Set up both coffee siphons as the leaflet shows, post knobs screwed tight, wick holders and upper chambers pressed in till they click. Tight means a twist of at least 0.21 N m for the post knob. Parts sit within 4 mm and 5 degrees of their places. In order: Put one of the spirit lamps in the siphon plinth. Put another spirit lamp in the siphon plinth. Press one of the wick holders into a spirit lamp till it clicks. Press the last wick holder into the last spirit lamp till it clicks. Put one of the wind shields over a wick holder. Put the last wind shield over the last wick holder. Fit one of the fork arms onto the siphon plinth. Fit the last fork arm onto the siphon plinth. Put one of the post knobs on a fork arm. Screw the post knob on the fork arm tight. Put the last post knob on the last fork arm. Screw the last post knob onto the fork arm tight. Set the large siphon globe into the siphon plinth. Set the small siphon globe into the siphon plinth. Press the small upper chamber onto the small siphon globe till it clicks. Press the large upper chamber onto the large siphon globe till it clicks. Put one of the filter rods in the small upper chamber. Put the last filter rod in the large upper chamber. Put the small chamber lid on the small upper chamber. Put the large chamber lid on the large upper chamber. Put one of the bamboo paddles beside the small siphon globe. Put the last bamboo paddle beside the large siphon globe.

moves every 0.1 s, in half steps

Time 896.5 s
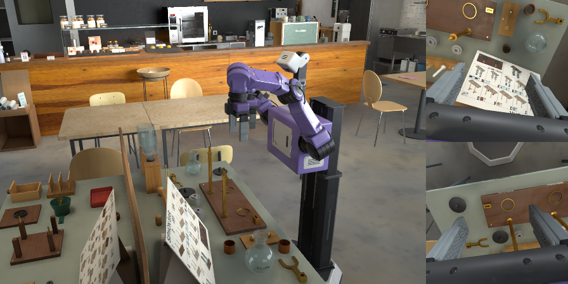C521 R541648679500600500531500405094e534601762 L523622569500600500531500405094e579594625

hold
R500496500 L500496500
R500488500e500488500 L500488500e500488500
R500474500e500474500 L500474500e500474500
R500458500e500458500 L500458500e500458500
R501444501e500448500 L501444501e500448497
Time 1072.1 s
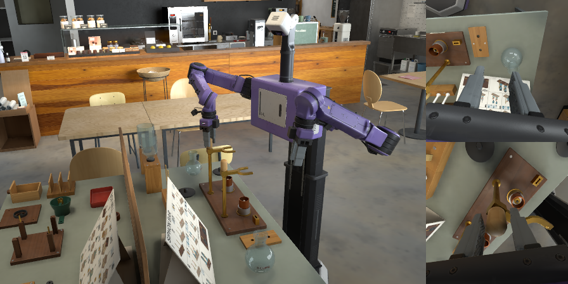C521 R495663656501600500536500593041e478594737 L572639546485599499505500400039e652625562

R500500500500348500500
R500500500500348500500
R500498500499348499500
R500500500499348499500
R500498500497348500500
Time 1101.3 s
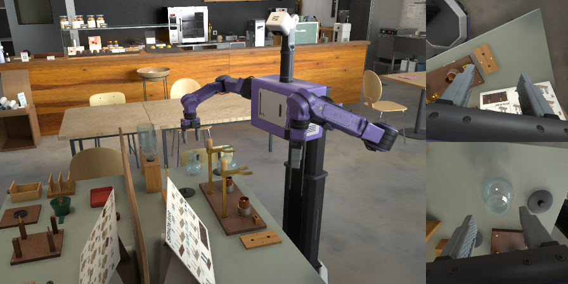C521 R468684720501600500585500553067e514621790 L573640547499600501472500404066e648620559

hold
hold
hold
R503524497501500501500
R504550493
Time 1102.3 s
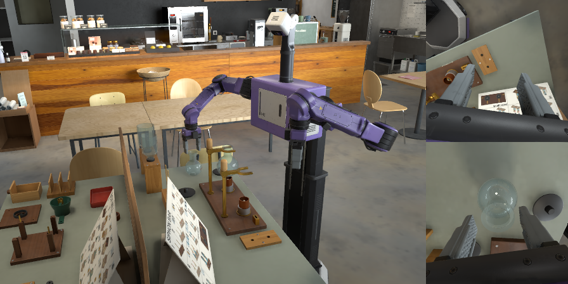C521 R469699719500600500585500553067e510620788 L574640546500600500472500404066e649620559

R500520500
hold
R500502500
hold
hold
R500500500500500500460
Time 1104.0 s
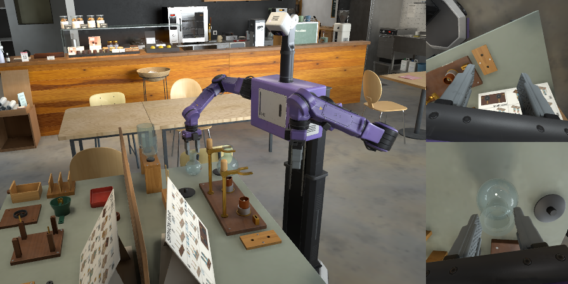C521 R469700719500600500585500553051e510620788 L573640546500600500472500404066e649620559

R513428485500488500500
R528406468500478500500
R542390452500468500500
R552382439500460500500
R560380432500456500500
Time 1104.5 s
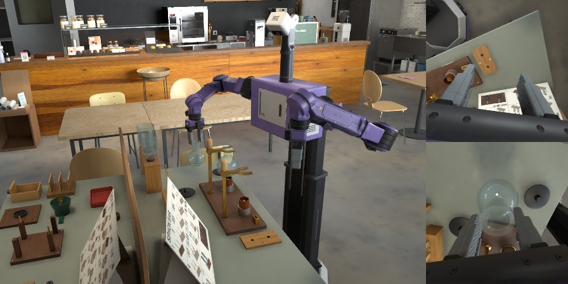C521 R475681712500600500575500567051e510620789 L574640546500600500472500404066e649620559

R564380428500454500500
R564378428500454500500
R567378428500452500500
R567378428500452500500
R567378428500452500500
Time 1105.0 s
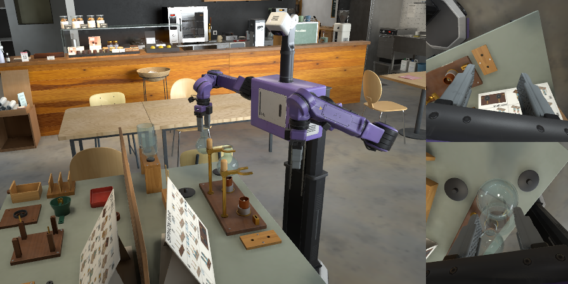C521 R488657698499600500550501586051e501611782 L574640546500600500472500404066e649620559

R565378427500452500500
R565380427500454500500
R570386422501454499500
R576394417501454499500
R583408407500452500500
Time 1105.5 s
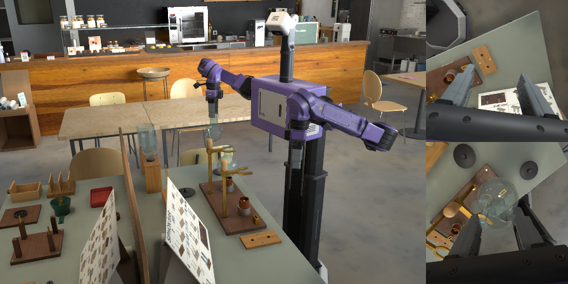C521 R501635683500600501521499598051e491593767 L573640546500600500472500404066e648620559

R589424399499452499500
R596444392499452499500
R600460388499454499500e479434357
R603478385499454499500
R603488382499454499500
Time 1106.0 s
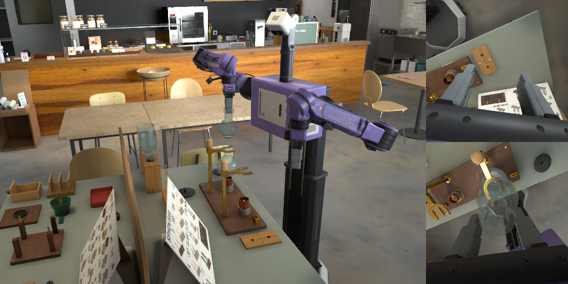C521 R519626662499600501490499599051e487577742 L574640546500600500472500404066e649620559

R605496381499452499500
R606498382499452499500
R606500382499454499500
R606502382499454499500
R606508382499454499500
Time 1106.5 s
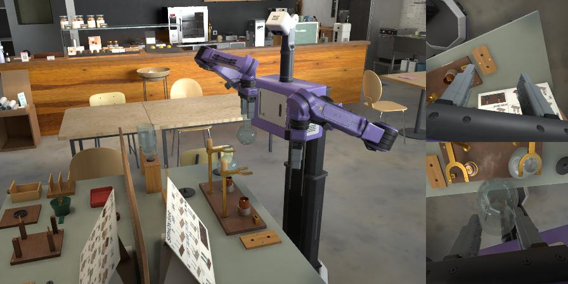C521 R539625639499600501460499591051e491571711 L574640546500600500472500404066e649620559

R603520385499452499500
R596544392499452499500
R586572404499454499500
R564604428499454499500
R544628450499454499500
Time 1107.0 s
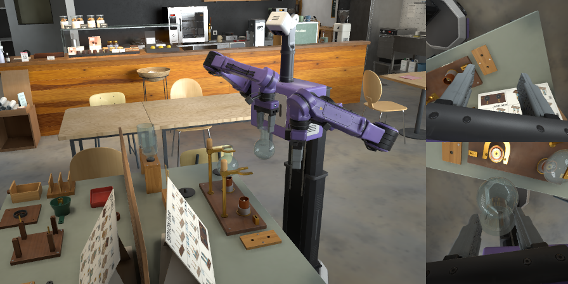C521 R556637621499600501433499574051e502574686 L574640546500600500472500404066e649620559

R523642472499454499500
R506650486499454499500
R486650491499454499500
R468642489499456499500
R448612486500468500500
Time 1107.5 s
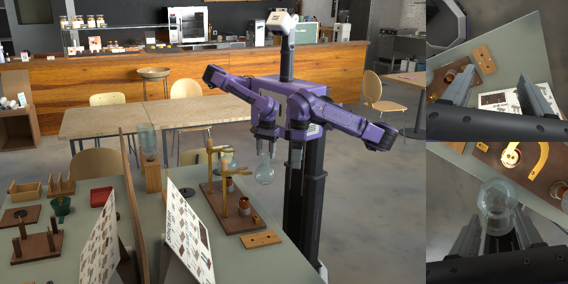C521 R555665617500600501414500551051e501587677 L574640546500600500472500404066e649620559

R438578482
R448542486
R468520492
hold
hold
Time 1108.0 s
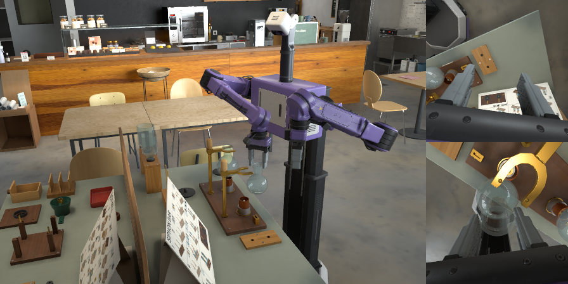C521 R547673615500600501411499546051e498592677 L573640546500600500472500404066e649620559

hold
hold
R487498493
R473498487500500497500
R462496481502500496500
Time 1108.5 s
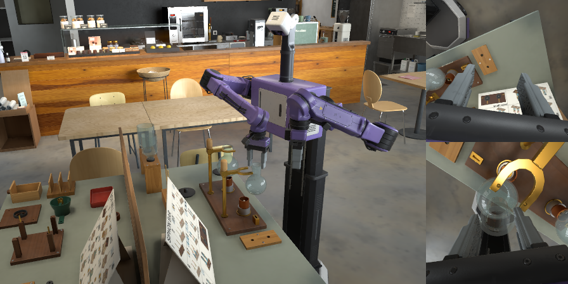C521 R545673614500600501411500546051e498592677 L574640546500600500472500404066e649620559

R455498482
R454498483
R454498486
R454498486
R455500488
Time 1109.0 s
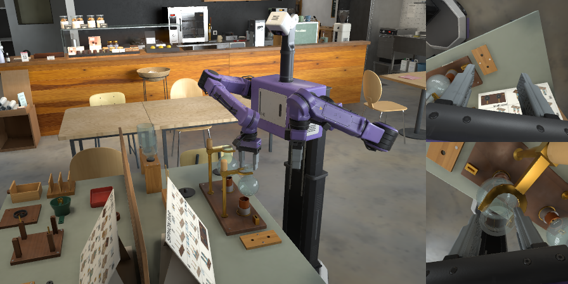C521 R536673611501600502411501546051e496593679 L574640546500600500472500404066e649620559

R464506488
R476510492
R487510495
hold
hold
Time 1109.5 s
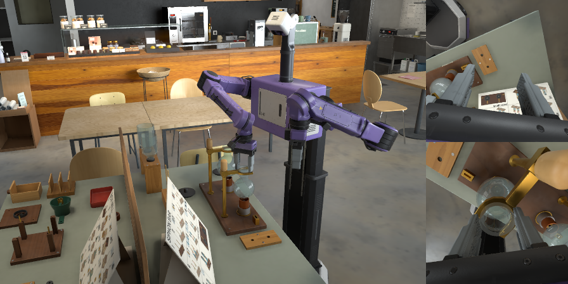C521 R532675609502600502411501546051e495595680 L574640546500600500472500404066e649620559

hold
hold
R500502500500500500515
hold
hold
hold
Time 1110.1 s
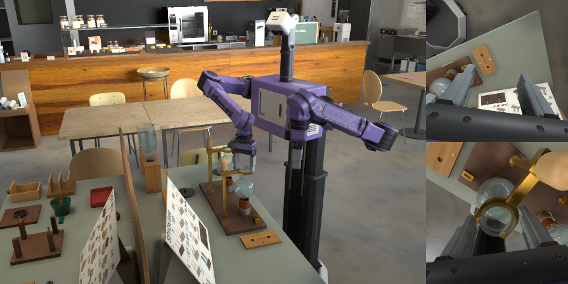C521 R532675609501600501411501546066e495595680 L574640546500600500472500404066e649620559

hold
hold
R500464500
R494428503500498500503
R468406519500490500500
R440408541500478500500
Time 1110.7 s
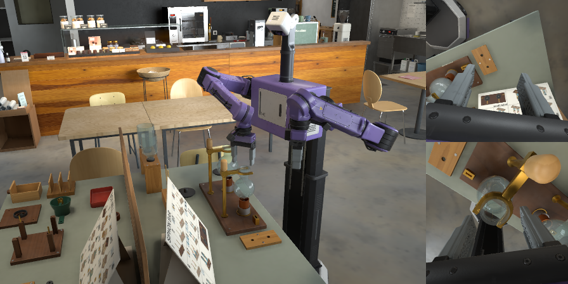C521 R530665610501600501410501544069e494591682 L574640546500600500472500404066e649620559

R409424561500468500500
R392438572500462500504
R379452579500460500500
R376460579501458501503
R376468582501458501500
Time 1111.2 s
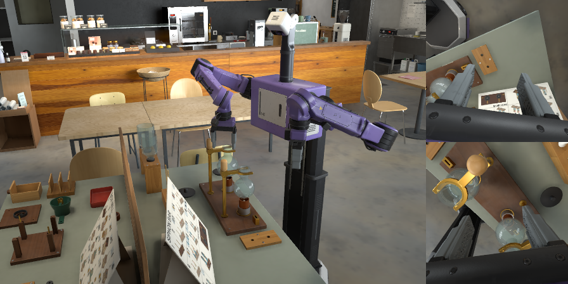C521 R509654624501600501402500520076e486583701 L573640546500600500472500404066e649620559

R375474583501458501500
R373482585500458500500
R371488585500458500505
R371494585500458500500
R371496585501458501500
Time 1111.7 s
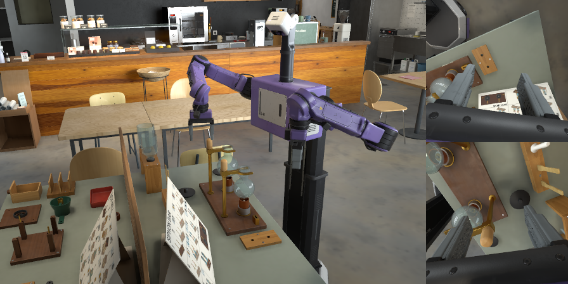C521 R484650640500600500400500492081e482582721 L574640546500600500472500404066e649620559

R371498585501458501500
R371500585501458501504
R371500585501458501500
R371502585500458500503
R372500583500458500500
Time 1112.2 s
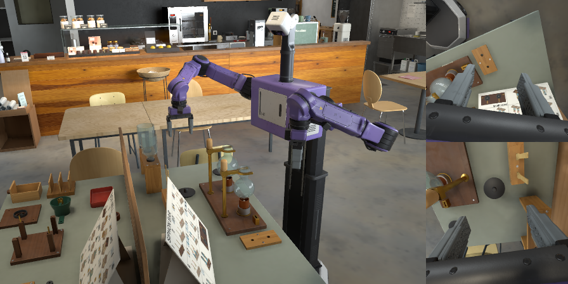C521 R459650656500600500407500464088e482584735 L574640546500600500472500404066e649620559

R372500583500458500500
R372500583501458501500
R372500583501458501505
R372500583501458501500
R375500583500460500500
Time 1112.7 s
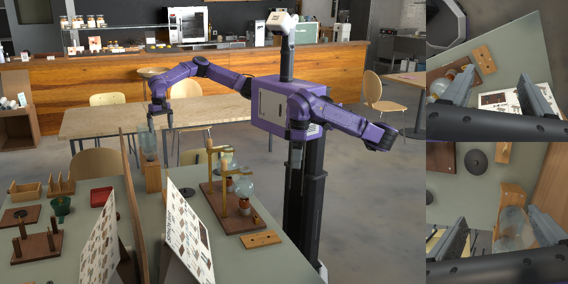C521 R434650672500600500421500439093e481587741 L574640546500600500472500404066e649620559

R388500574500464500500
R405500563500470500500
R437500541501480501500
hold
hold
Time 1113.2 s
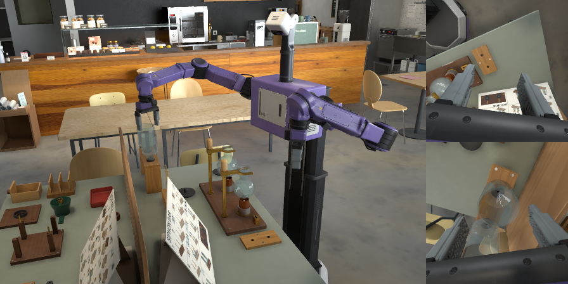C521 R419650682500600500431500427093e480589739 L573640546500600500472500404066e649620559

hold
hold
hold
R499528501
R497552500
R497574500
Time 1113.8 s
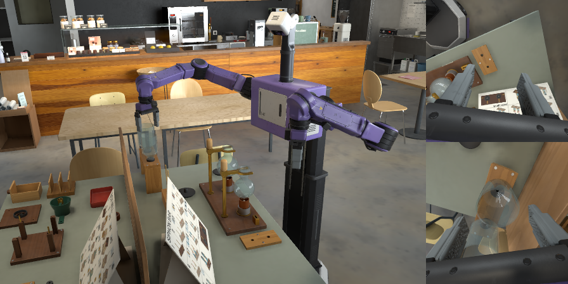C521 R419653682500600501432500427093e480590739 L574640546500600500472500404066e649620559

R497578500
R497572500
R499560501
R500538500499498501500
hold
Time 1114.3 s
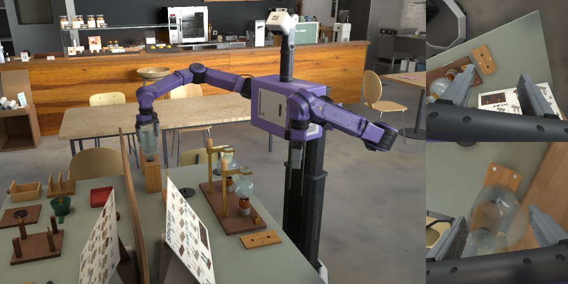C521 R418666682500600500432500427093e478596739 L573640546500600500472500404066e649620559

R500508500
hold
hold
hold
R501500501500500500460
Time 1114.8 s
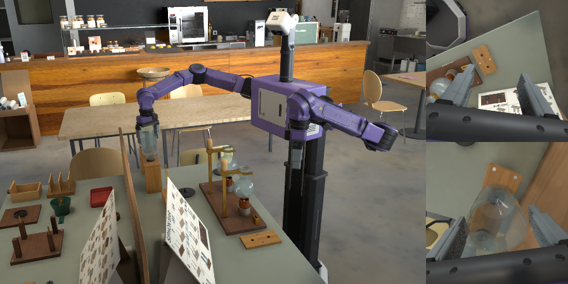C521 R418667682499600500432500426093e478596739 L574640546500600500472500404066e649620559

R501500501500500500460
R500498500500500500460
R500500500499500499490
R500500500500500500490
R500500500500500500490
hold
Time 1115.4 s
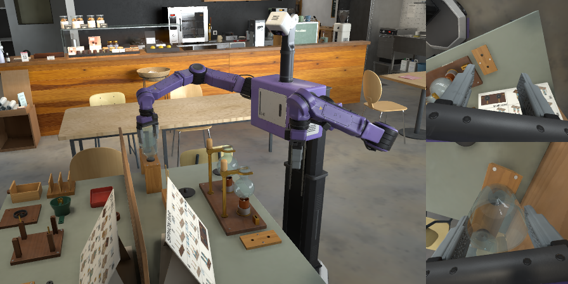C521 R418667682499600500432500426081e478596739 L574640546500600500472500404066e649620559

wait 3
R500482500
R500464500
R500442500
R500424500
R501398499
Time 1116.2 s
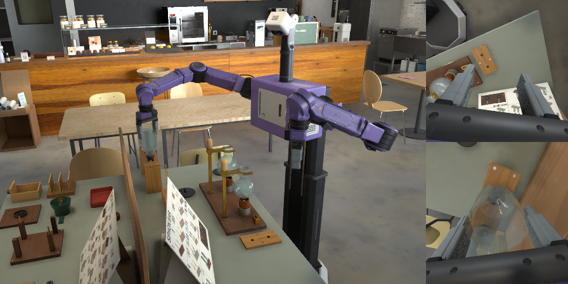C521 R418661682500600500432500426081e479593739 L573640546500600500472500404066e649620559

R501376499
R500360500
R500352500
R501348499
R509350495
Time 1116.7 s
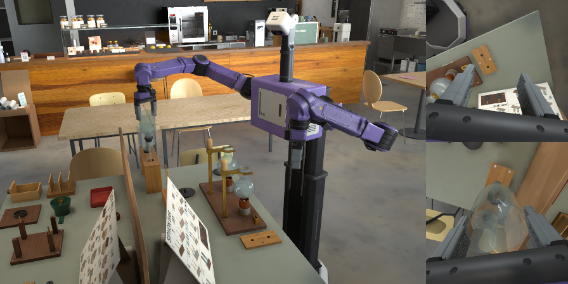C521 R418635682500600500432500426081e482583736 L573640546500600500472500404066e649620559

R536372477500490500500
R568398455500478500500
R596426439500466500500
R614442428500462500500
R621456424499460499500
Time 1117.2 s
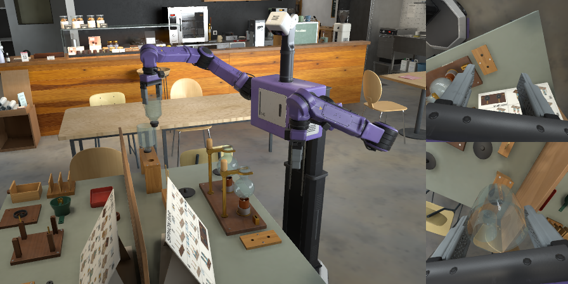C521 R430615674499600500443500418081e487574734 L573640546500600500472500404066e649620559

R624464421499460499500
R625472420499458499500
R628478420500458500500
R628484420500458500500
R628488420500458500500
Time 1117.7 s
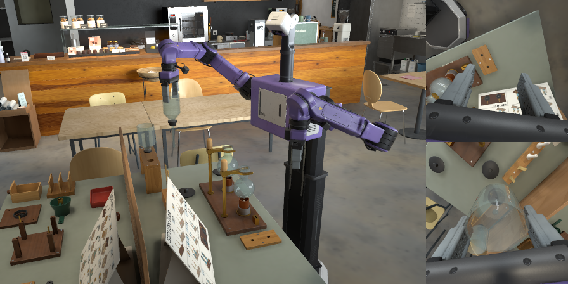C521 R454610658499600500468500405081e491568733 L573640546500600500472500404066e649620559

R629494418500458497500
R628496420500458497500
R629498418500458497500
R629498418500458500500
R629498418500458500500
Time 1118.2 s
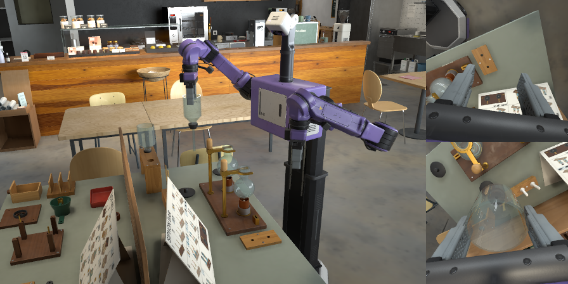C521 R479609643500600500496500400081e493565725 L573640546500600500472500404066e649620559

R629500418499458499500
R628500417499458499500
R628500417499458499500
R626498418499458499500
R626498418499458499500
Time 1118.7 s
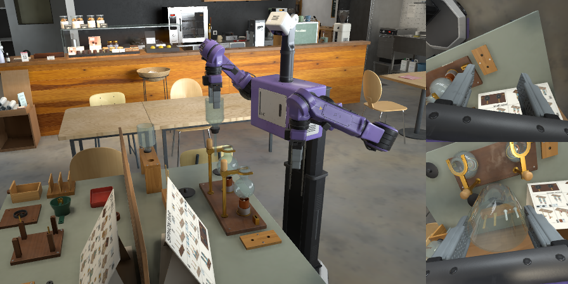C521 R504609627500600500524500403081e498563710 L573640546500600500472500404066e649620559

R629500418499458499500
R626500421500460500500
R614500428500464500500
R595500440499470499500
R563498459499478499500
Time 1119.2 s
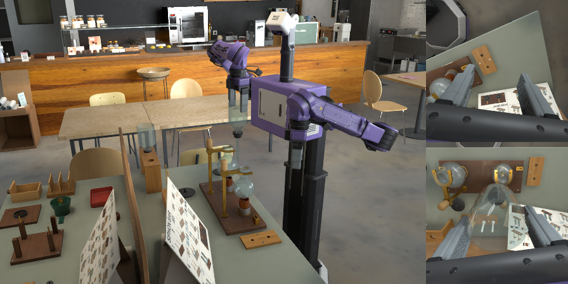C521 R527609612500600501548501412081e508563693 L574640546500600500472500404066e649620559

R534498478
Re512498492
hold
hold
hold
